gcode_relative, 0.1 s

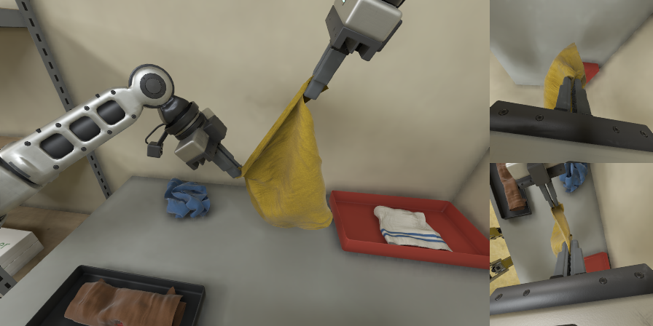R 452 -148 441, 33 26 -91, 93 -28 25, 2. L 489 -23 276, 4 -61 -79, 96 -19 19, 5. Base. Head -6 32. Camera 129 -9 512, 85 -9 -52, -10 -100 0

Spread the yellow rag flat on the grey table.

T1 G91 G1 X0.9 Y2.6 Z5.1 A-0.6 B-0.9 C-0.3 S0.0
T2 G91 G1 X-1.9 Y-6.1 Z-5.0 A-1.2 B1.0 C-0.1 S6.6
